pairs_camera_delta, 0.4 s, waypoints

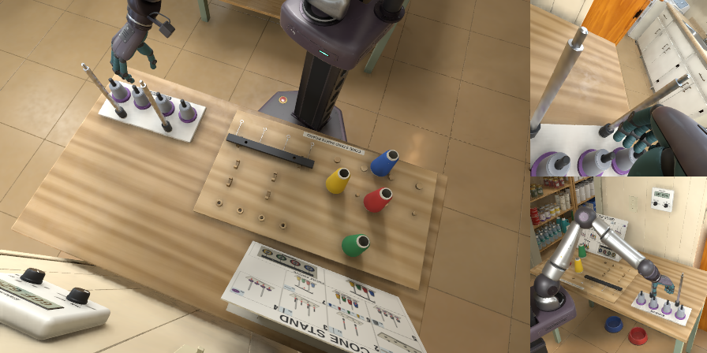R -349 -297 852, -3 33 94, -79 57 -23, 57, tips 15 11 125, 21 82 126, 4 83 126, -12 84 122, -28 86 109. Base. Camera 871, 2 -34 -94

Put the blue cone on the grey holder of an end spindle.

position x=+173 y=+35 z=-11 rotation rx=+0.4 ry=-4.3 rz=-14.2 grip=+1 thumb thumb_x=+0 thumb_y=+0 thumb_z=+0 index index_x=+0 index_y=+0 index_z=+0 middle middle_x=+0 middle_y=+0 middle_z=+0 ring ring_x=+0 ring_y=+0 ring_z=+0 little little_x=+0 little_y=+0 little_z=+0 | base forward=+0 left=+0 turn_left=+0.0
